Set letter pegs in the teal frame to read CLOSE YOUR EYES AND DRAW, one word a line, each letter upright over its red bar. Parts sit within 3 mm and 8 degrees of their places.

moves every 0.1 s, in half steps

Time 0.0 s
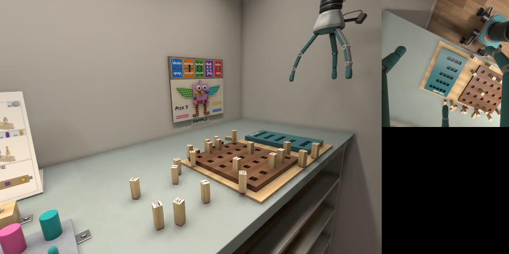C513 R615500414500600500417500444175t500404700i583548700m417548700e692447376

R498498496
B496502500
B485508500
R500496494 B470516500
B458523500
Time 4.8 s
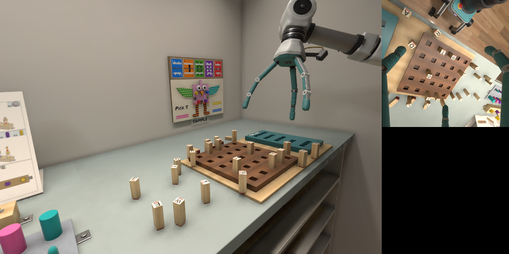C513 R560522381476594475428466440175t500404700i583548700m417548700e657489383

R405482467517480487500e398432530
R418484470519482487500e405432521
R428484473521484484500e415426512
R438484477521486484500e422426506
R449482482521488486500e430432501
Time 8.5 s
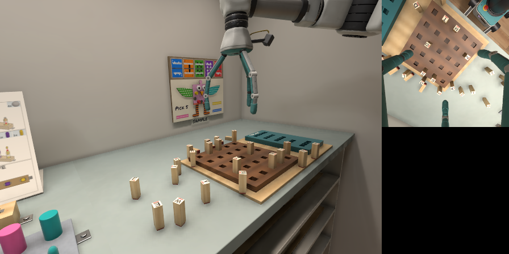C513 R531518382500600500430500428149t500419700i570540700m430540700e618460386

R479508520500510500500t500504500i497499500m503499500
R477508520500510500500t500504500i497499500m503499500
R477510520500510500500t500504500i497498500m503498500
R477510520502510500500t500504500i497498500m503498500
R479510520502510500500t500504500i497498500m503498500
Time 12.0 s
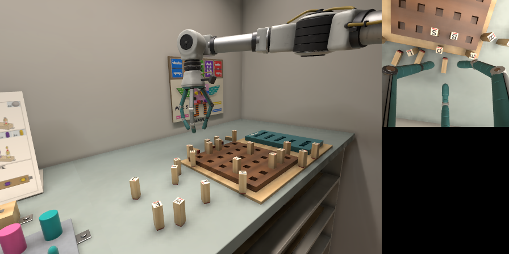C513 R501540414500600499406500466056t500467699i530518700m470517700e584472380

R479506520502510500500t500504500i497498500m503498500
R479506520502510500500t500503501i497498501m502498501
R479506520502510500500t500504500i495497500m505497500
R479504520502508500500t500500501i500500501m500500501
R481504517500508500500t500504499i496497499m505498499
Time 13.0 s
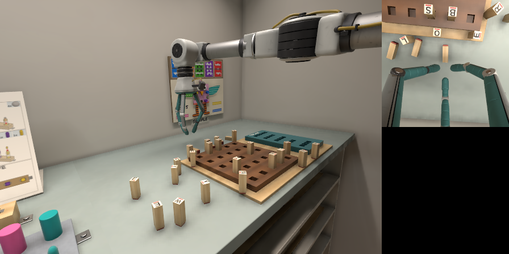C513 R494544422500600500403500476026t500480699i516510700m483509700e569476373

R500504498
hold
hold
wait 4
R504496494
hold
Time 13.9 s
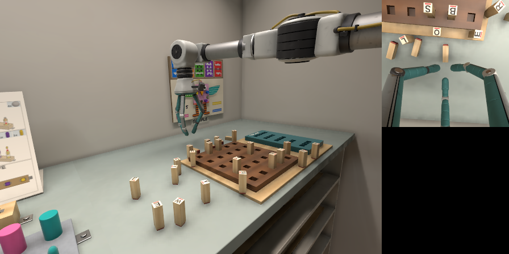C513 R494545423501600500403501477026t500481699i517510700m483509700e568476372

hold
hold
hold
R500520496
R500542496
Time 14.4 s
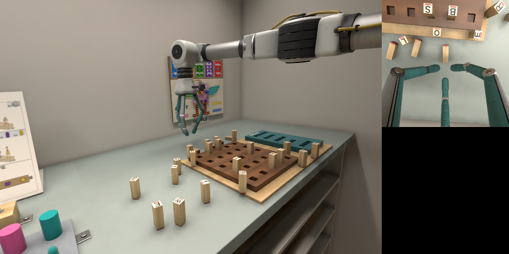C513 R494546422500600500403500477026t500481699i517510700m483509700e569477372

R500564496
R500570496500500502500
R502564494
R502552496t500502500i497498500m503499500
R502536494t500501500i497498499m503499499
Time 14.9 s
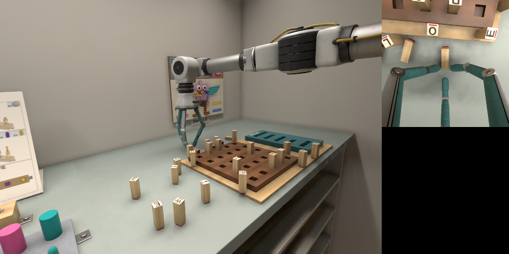C513 R494559422500600500403500476023t500482699i515509700m485509700e570483373

R502522496t500501500i497498499m503499499
R502510496t500503500i499499500m501499500
R502504496t500501500i498499500m501499500
R502502496t500501500i500500501
Rt500501500i498499500m502499500
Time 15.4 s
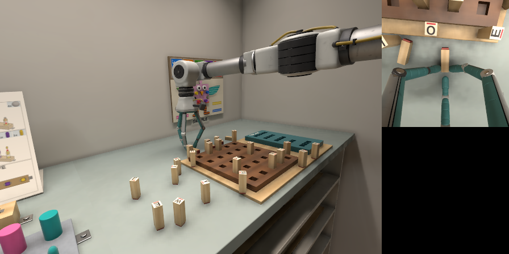C513 R494562422500600500403500476019t500483699i513508699m487508699e570485374

R502502496
R502498496t500502500i498499499
R502480496i498498499m501499500
R502454496t500502499i498498499
R500416496
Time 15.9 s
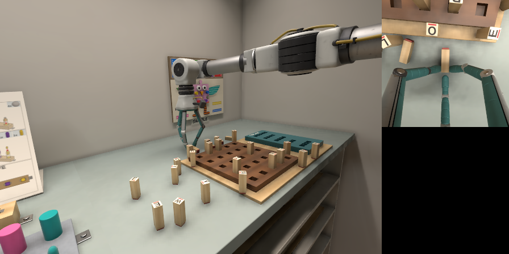C513 R494558422500600500403500477016t500484699i512508699m489506699e571484374

R501388492500498500500t500502500
R501374482500490500500
R504378468500480500500t500502500
R505408454500470498500
R506442441500460498500t500501499i499498500
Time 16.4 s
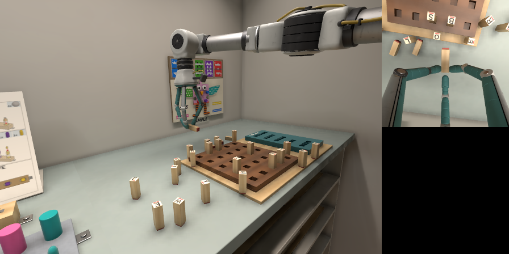C513 R495537418500600500406500466016t500484700i512508699m489506699e573472374

R507474433500456498500m499501500
R507490431500452500500
R507494431500452500500t500501500
R507496431498452500500
R505498431498452500500t500502500i498498499m501499500
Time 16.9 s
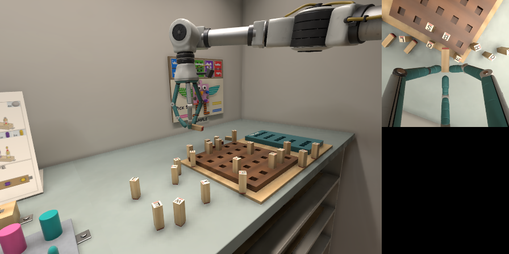C513 R496535405500600500422500437017t500484699i512508700m488507699e581470378

R505498429498452500500
R505498431500452500500i499498499
R505498431500452500500e519496507
R505498431500452500500m499501500e512494505
R505498431498452500500t500501500
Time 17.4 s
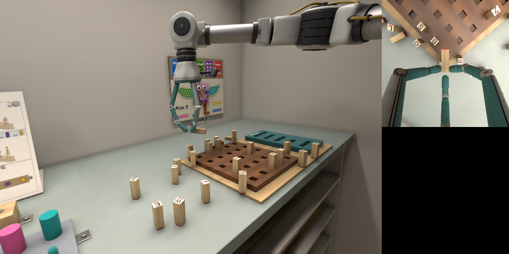C513 R497535391499600500448500415016t500484700i513508699m488507699e585469380

R507498431498452498500i499499500
R505498431498452498500
R505498431500452500500
R505498431500452500500
R505498431500452500500
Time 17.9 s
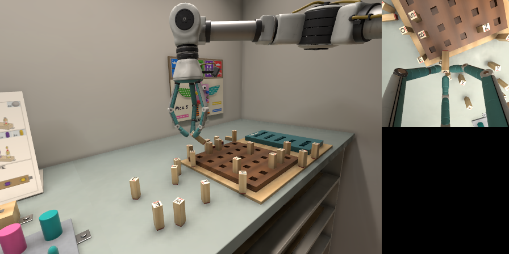C513 R498535378500600500479500402017t500484700i513508700m488507699e587468381

R505500431500452500500
R505508431500452500500
R505514433500454500500
R504518444500462500500
R503516458498472500500
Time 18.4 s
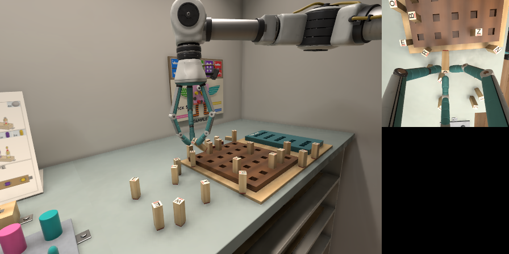C513 R499537366500600500510500401017t500484700i513508700m488507699e587469381

R500510474498482500500
hold
R500500494
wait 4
R500498500502500500500
hold
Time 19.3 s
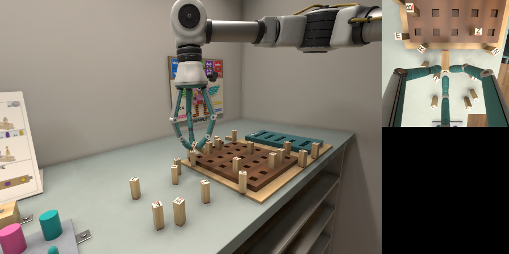C513 R499538364500600499516499401017t500484700i513508700m488507699e586470381

R498498500
hold
hold
hold
hold
R493514490
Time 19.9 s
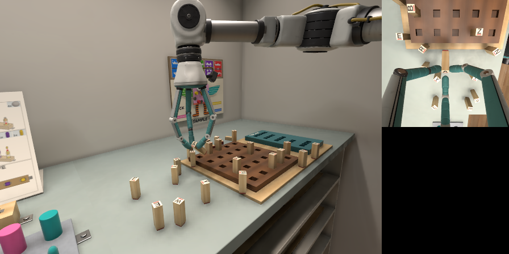C513 R499538364500600500516500401017t500484700i513508700m488507699e586470381

R489530487
R489558487
R493572490
R498570494500502500500
R500554498
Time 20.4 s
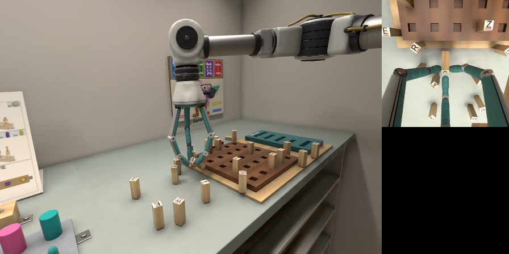C513 R497550363500600500515500401017t500484700i513508700m488507699e584475381

R502536500
R508524503
R515506509
R521492514
R525484518
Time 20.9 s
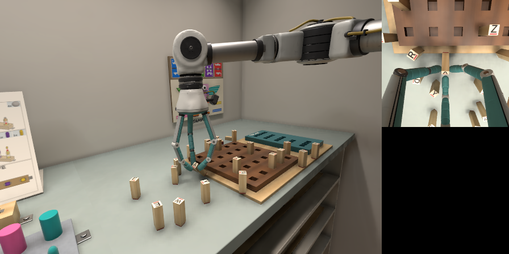C513 R499553364500600500515500401017t500484700i513508700m488507699e586478382

R528486520
R528492522
R528496520
R519498513
R510498505
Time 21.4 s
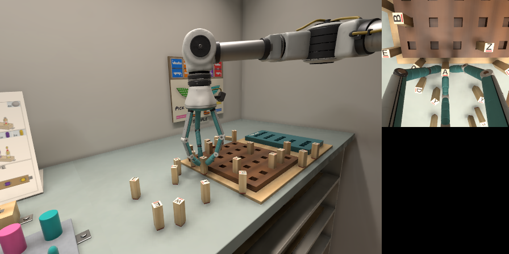C513 R505552369500600500515500401017t500484700i513508700m488507699e592477384

hold
hold
R500476498t500502499i497497499m502499500
R504452500500498500500t500504499i495496498m504498499
R519416507500490500500
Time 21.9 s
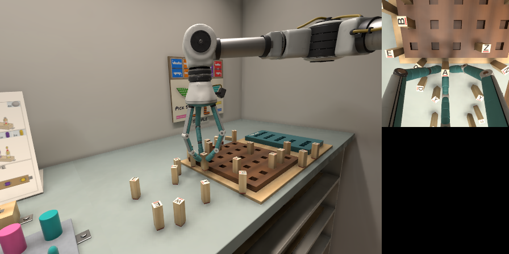C513 R505548369500600500516500401014t500485699i512508700m490506699e593476384

R543398515500480500500t500505499i495495498m503498499
R583406532502462500500
R618432543502446500500
R643462556500434500500e642490522
R655482561500428498500
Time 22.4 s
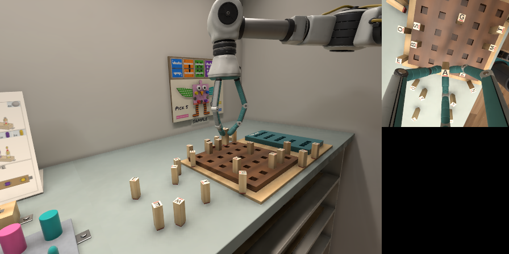C513 R525534377499600500545501411012t500486700i511508699m492505698e610470387

R657492563500428498500
R657496561500426498500
R657498561500426500500
R657498561500426500500
R657498561502426500500i497494498m502500499
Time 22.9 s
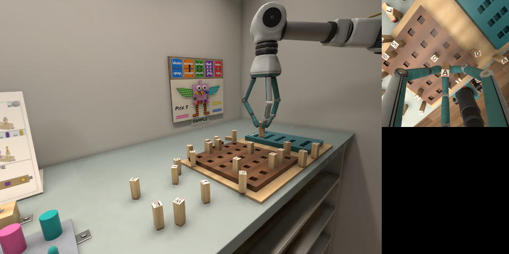C513 R557534390498600500583501445012t500486700i511508699m492505698e642473386

R657498561502426498500
R657500561502426498500
R655500561500426498500e628516444
R655506561500426500500
R651510559500430500500t500504498m500500501
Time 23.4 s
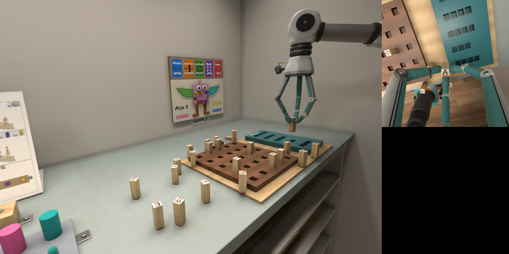C513 R588534403498600500600502493012t500486700i512508699m493505698e670477376

R626514549500440500500
R595512535500456498500
R553506518502472498500m501498499
hold
R506498502
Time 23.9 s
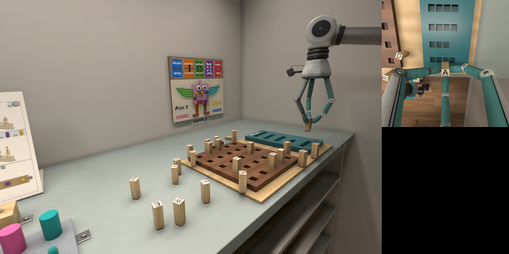C513 R604537409499600499598501518012t500486699i512507699m492505698e682480368

Rm500501500
hold
hold
Rm501499499
hold
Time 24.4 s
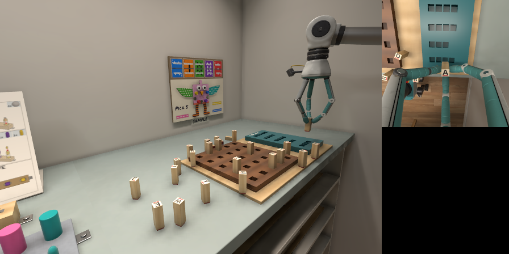C513 R604537409499600500598501518012t500486699i512507699m492505698e682480368

R498496496
hold
hold
R496512496500502496500
R496528496499504492500m500500501
R496542498
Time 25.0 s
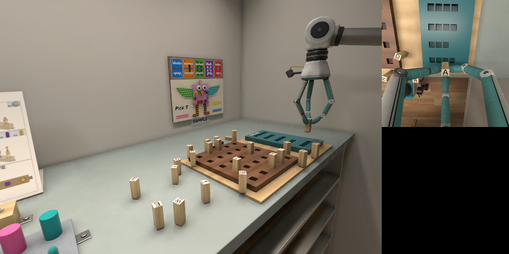C513 R604537409500600500598500518012t500486699i512507699m492505698e681480369

R496544498500502494500
R500540498m501499499
R500532496
R500524496
R500520496
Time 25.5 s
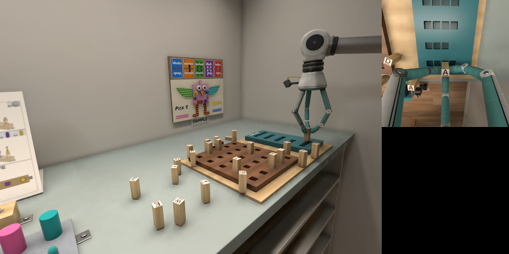C513 R604546409503600499599497516012t500486699i512507699m492505698e680482370

R500522498
R500524498m500501500
R500518498
hold
Ri495495499m501498500
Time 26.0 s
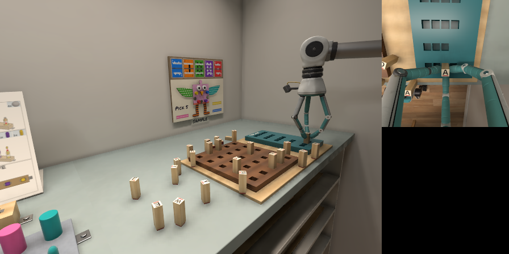C513 R604551409503600499599497516013t500486699i512508699m492506698e681483370

hold
hold
R498498496t500502500i498497499m501500500
Rt500501500i500500499m500501500
R498500496t500499500i501500500m499501500
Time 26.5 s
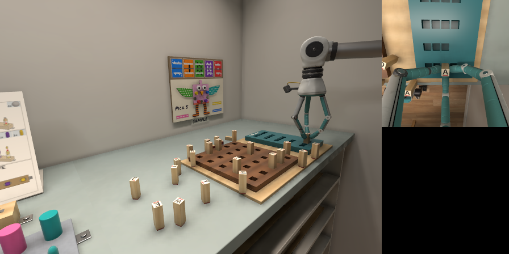C513 R604551409503600499599497516013t500485699i512508700m492505698e681483370

Rt500498500i502501500m498502500
Rt500497500i502501500m497502500
Rt500497500i503501500m497502500
Rm495502501
Rm495502501
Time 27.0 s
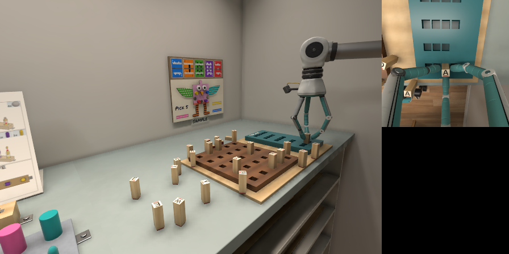C513 R604551409503600499599497516021t500481699i516510700m488508698e681483370

R500490498
R500472498m497501500
R498452498
R488444503500504500500
R471448514500510500500e475484518
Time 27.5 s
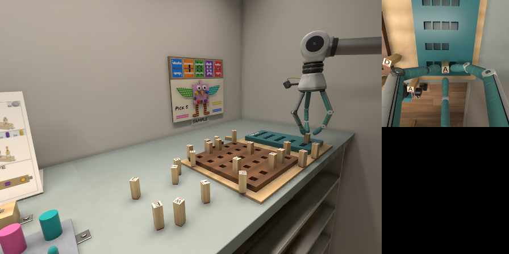C513 R603546409503600499599497516025t500481699i516510700m484509699e680482370

R440466535500520500500e445480536
R412482553500530502500
R388492564500538502500
R377498571502542502500
R371498574502542502500
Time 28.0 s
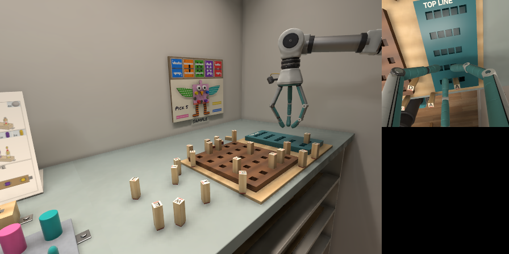C513 R587542420502600498600498496025t500481699i516510700m484509699e663478380

R369498576502542502500
R371496576502544502500
R371496576504544502500
R371498574504544502500
R371500574504542502500
